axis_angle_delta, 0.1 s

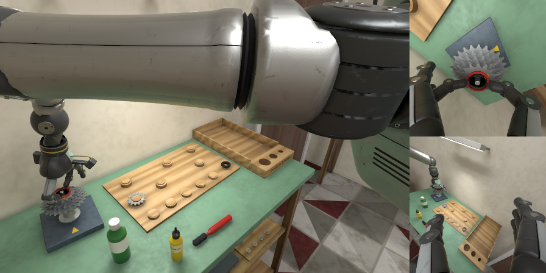R 513 -111 537, 51 81 -28, 85 -43 31, 126, tips 0 -75 145, 23 74 147, 0 74 147, -23 74 147. L 484 668 126, 7 15 -99, -97 26 -3, 35, tips 0 27 129, 23 -83 142, 0 -25 131, -23 -88 140. Base. Camera -116 427 603, 84 -24 -49, -27 -96 2

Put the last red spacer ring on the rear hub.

right position: 0.0 0.0 0.0; rotation: 0.81 -0.58 0.11 0.1
left position: 0.1 0.1 0.0; gripper: 2.0; thumb: 0.0 -0.4 -0.1; index: 0.0 0.0 0.0; middle: 0.0 0.6 -0.2; ring: 0.0 0.0 0.0
base: 0.0 0.0 0.0
